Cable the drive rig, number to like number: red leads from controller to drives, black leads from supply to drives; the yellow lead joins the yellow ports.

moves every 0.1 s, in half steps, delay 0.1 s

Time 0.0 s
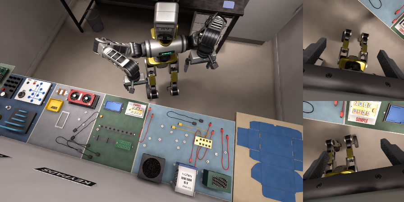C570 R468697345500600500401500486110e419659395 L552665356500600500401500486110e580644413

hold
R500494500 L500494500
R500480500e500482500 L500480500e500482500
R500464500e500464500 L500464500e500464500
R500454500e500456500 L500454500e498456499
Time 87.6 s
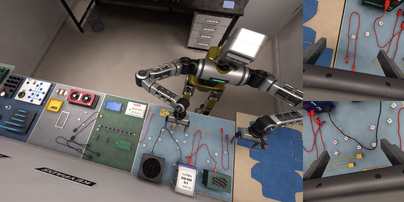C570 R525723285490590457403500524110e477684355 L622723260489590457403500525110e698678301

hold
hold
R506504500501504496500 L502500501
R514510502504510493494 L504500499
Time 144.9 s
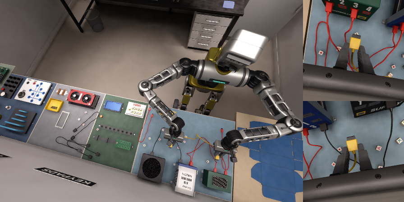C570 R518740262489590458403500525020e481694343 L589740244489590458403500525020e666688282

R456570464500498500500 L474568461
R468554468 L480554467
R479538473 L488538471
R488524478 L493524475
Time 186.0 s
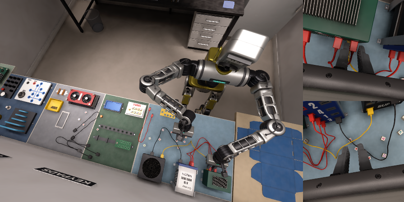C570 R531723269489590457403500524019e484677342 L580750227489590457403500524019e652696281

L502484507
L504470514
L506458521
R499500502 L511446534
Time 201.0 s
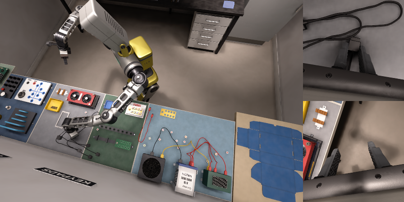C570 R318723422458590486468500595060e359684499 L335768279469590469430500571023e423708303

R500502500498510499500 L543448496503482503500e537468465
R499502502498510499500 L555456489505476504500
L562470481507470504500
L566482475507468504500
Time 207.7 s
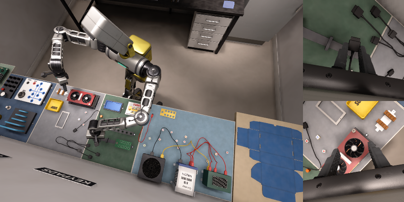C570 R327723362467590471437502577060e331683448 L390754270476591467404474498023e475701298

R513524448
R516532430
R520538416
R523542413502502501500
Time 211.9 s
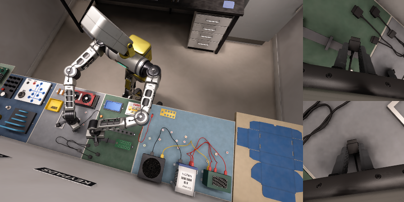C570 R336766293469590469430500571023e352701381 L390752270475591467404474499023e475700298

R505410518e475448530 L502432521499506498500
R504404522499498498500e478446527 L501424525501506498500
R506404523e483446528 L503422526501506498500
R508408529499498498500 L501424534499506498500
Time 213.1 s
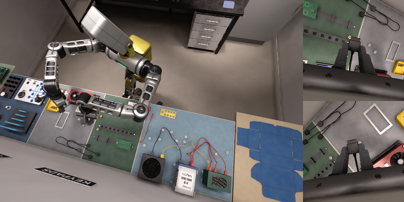C570 R343710318475590464425506566023e338674406 L393709297476592469404480518023e475678300

R551476553503492503500 L553478520490526491500
R558482550503492505500 L559482511489530488500
R560484551503492503500 L562484510489530488500
R558486550503492503500 L559486511489530488500
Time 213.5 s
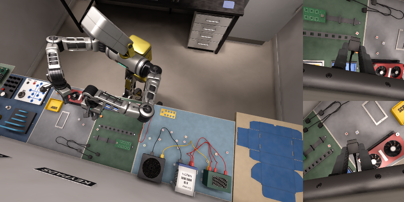C570 R354703330475590463422504562023e337669414 L404703302475591467408488538023e483676299

R551488546503494503500 L555486510489528488500
R538490534503496503500e505482512 L542490506492520491500
R525494522502496501500 L526494503495512494500e522492502
R514498510
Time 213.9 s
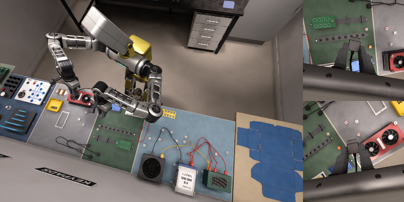C570 R365700339474590464419501559023e338666417 L416701304475590465417498556023e493675299

L502498501
L500502500500500500500
hold
L500500500
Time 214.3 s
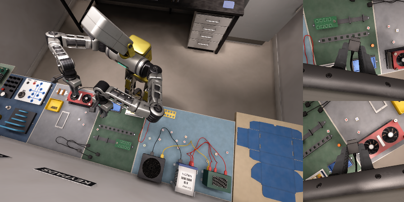C570 R366700341475590464418501558023e338665418 L417700304475590464418500558023e495675299

B498500496
B496500488
B492500479
B489500471
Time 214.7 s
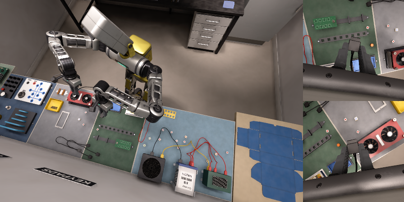C570 R366700343475590464419501559023e339665420 L416700305474590465419500559023e493675299

R499500502 B486501463
L499500502 B483501455
R499500502 B481501448
B479501442
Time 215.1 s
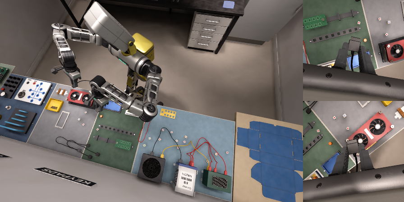C570 R362700358471590467426501568023e344665438 L408700315470590468426500568023e484675300

L498500501 B477501437
B474501432
B473502427
B472502423
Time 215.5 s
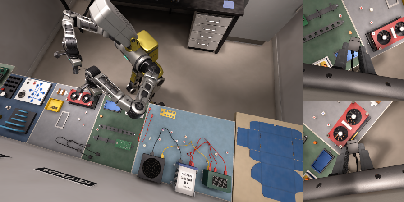C570 R360700385465590473440501580023e357666467 L397700334465590474441500580023e469675305

R500500500 B471502421
B470502420
B470503419
R502498501502502501500 B470503419
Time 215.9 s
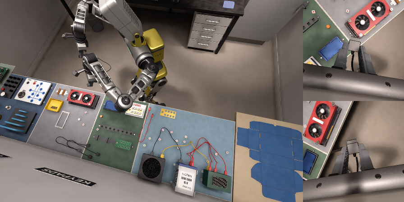C570 R365700418460590482461501592023e382666498 L388700360460590483461500592023e451675315

B470502420
B471502422
R500500500 B472502425
B474502429
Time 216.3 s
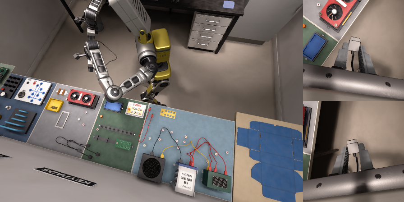C570 R378700450457590494486500599023e414665523 L387700388457590493485500599023e436675328

B476501434
B477501439
B479501445
L501498498 B482501452
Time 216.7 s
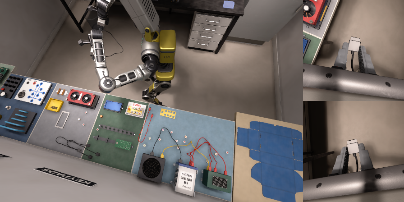C570 R394700474456590503507500600023e445665538 L390700411456590502506500600023e427675342

R499500498 B485501459
R498500499500498500500 B488500466
R498500499 B491500474
B494500483
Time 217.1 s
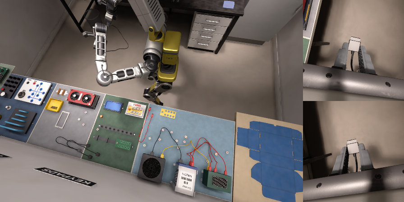C570 R407700486457590508519500598023e465665543 L395700425457590508519500598023e422674352

R497502497 L499502496 B497500492
B496500501
B489500510
R502498499 B477500519
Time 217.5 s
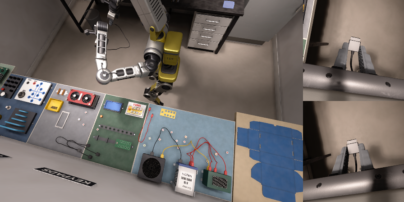C570 R411700489457590509522500598023e471665544 L397700427457590510522500598023e422675354

B466499529
B456498537
L502498499 B448498544
R502500499 B442498549
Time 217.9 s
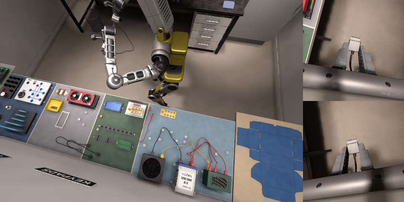C570 R420700478457590506514500599023e475665538 L411700415457590506514500599023e442675344

B438497554
B435496556
R499500502 B435496556
B436497555
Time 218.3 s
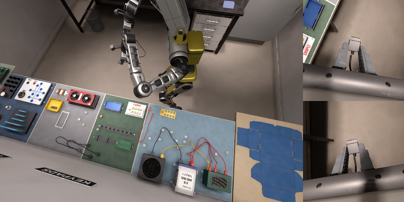C570 R441700458456590499497500600023e485665527 L442700395456590499498500600023e484675330

B440497552
B445497548
B452498542
B461499534
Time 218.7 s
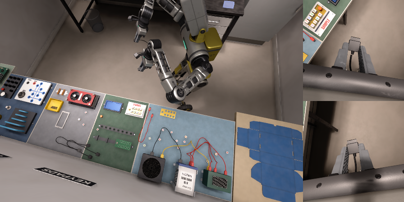C570 R465700443457590492482500598023e497665517 L476700381457590492482500598023e528675324

B471499526
B481500517
R497502503 L495502503
B501500505
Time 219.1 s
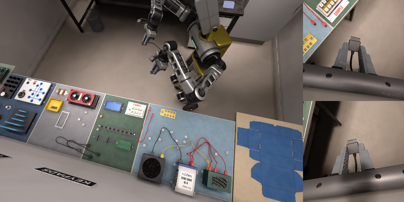C570 R478700436458590488473500596023e504665513 L494700376458590488473500596023e551675323

B505500511
B508500521
R501498496 L503498497 B512500530
B515501538
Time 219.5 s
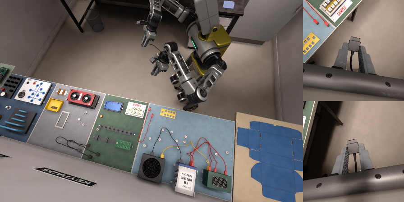C570 R476700432458590487470500595023e500665510 L494700372458590487470500595023e553675321

B518501546
B521501554
L501500498 B524501560
B526502566
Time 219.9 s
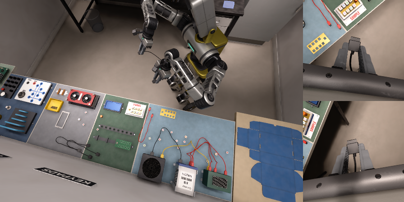C570 R470700413460590481457500590023e483665494 L497700357460590481457500590023e562675314

R501500498 L501502498 B528502571
B530502575
B531502577
B532502579
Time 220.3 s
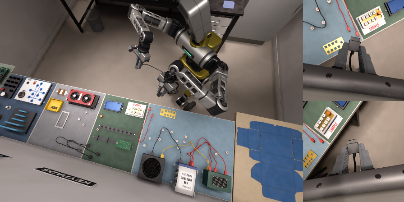C570 R466700383465590473439500579023e462665464 L505700333465590473439500579023e577675306

B532502580
B532503580
B532503579
B531502577
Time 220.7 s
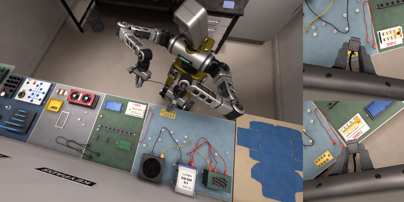C570 R470700348473590465421500562023e445665426 L519700309473590466421500562023e596675300

B529502574
B527502569
B526501564
B524501558
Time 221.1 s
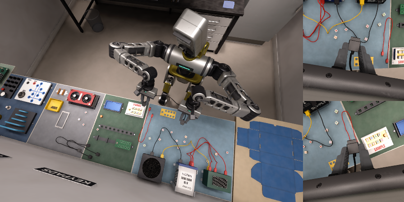C570 R481700318482590460409500542023e439665388 L537700291481590461409500543023e615675300

B521501552
B517501545
B514501536
L498498501 B511500527
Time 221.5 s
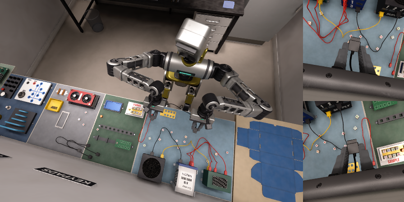C570 R492700298488590458404500527023e440665360 L553700281488590458404500527023e627675302

R498500501 B508500519
B504500510
L499500502
R499500502
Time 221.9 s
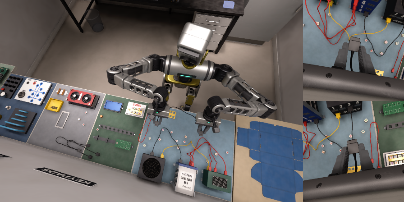C570 R498700291491590457402500521023e442665350 L559700277491590457402500521023e632675303

hold
hold
hold
hold
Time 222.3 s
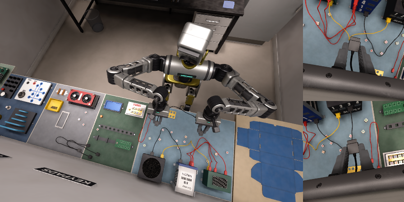C570 R497700291491590457402500521023e441665350 L559700278491590457402500521023e632675303

hold
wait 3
R500510494 L494512492
R498522485 L489526482
R496538470 L480546467
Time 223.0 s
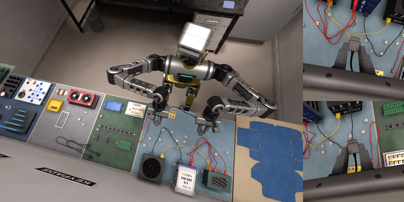C570 R497701291491590457402500521023e441666350 L558701277491590457402500521023e632675303

R495552459500502500500 L471562456500502500500
R495562453 L467574451
R495564453 L465576448
R495564453498502499500 L466576446498502501500
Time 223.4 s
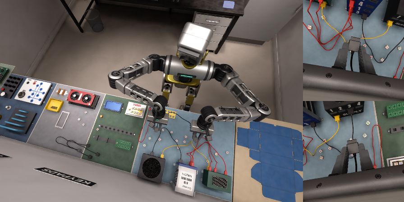C570 R497712282490590457402500522023e442671346 L553714268491590458402500522023e627682299

R495564453e511524478 L466578446e471534485
R496566451 L466578446e466530488
R495564453 L466576446500502500500
R495560455499502502500 L467572449
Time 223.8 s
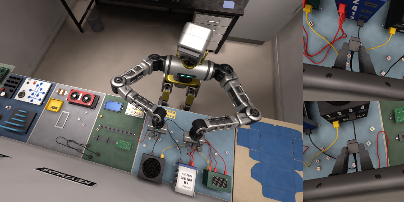C570 R496726272490590457403500523023e445678340 L545731257490590457403500523023e620689296

R497552460 L468566451499502502500
R498538472 L476554460
R498522485e504506493 L485538466
R500508494e503496497 L491524474
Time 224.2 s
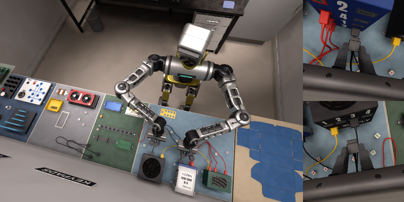C570 R495738263489590457403499524023e448684336 L538746246489590458403500524023e612697294

L494516479
L496512484
L498506491
L499502496
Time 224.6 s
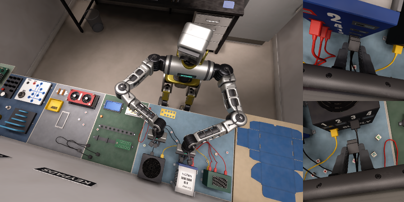C570 R494739262489590457403500524023e448683335 L537750241489590457403500524023e609699294

hold
hold
hold
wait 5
L499502498
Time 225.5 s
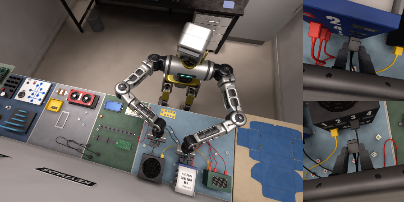C570 R494739262489590457403500524023e448683335 L537750241489590457403500524023e608699294

L499504496499500498500
L497504495
L498500491
L498500487498500501500
